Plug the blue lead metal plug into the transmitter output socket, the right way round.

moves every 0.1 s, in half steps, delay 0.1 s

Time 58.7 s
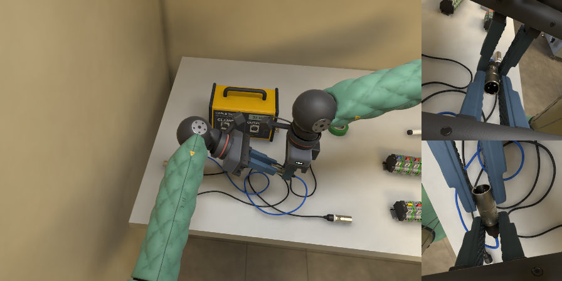C548 R550665370491600502516500599018e675574377 L543661372592536483488486402018e472663257

hold
hold
R500498496501500507500 L500498496486494503500
R500500496504500517500 L500496496460482507500
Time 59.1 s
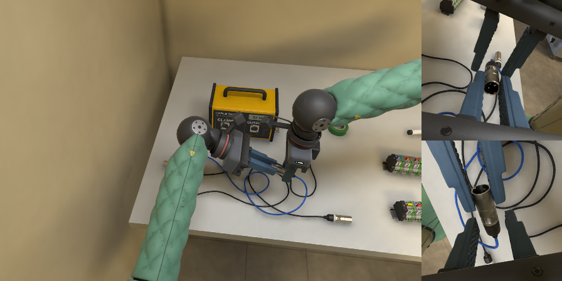C548 R550665371490600502516500599033e675574377 L543661372592536483488484402018e472663257

R499500497504500526500 L502496496436474512500e504494510
R499500497505500530500 L502496496420470514500
R501500498506502531500 L501496498416466514500
R499498497506502533500 L499498497416466514500
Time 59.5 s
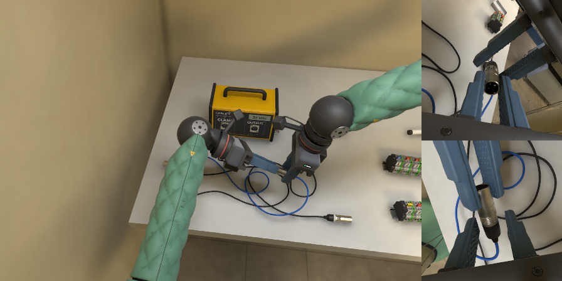C548 R550666371472596505516500599033e677559376 L544661371592536483510438422018e472663257

R499500497506500533500 L499498497413466515500e502492512
R501500498505500530500 L499496497413466515500
R502498496504500528500 L501496498411464515500
R502496496505500524500 L499496497413464515500
